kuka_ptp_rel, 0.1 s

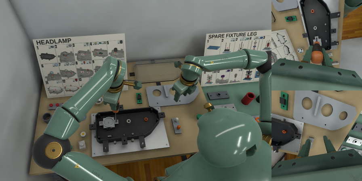R joints 135 29 -102 109 -98 101 -151, 478 -97 129, 1 0 -100, 27 -96 0, 44. L joints 148 42 -110 103 -97 113 -107, 503 209 198, 0 1 -100, -81 58 0, 29. Torso joints 170. Base. Camera 89 314 902, 52 -24 -82, -37 -93 4

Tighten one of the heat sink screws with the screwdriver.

L: PTP_REL {A1 0.07, A2 0.06, A3 -0.08, A4 0.02, A5 0.11, A6 -0.09, A7 -4.55}
L: GRIP(0.1)
